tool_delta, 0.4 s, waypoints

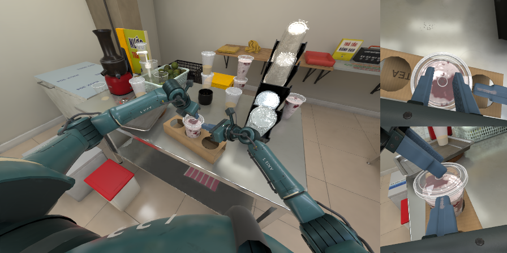R 67 422 469, -68 35 64, 69 0 73, 0. L 16 393 517, 35 83 44, 76 1 -64, 30. Base. Head 18 42. Camera 575, 0 67 74, 100 0 0

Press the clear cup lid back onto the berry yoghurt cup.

R494501485499500501500 L494502507500501500500 B500500500 E497500
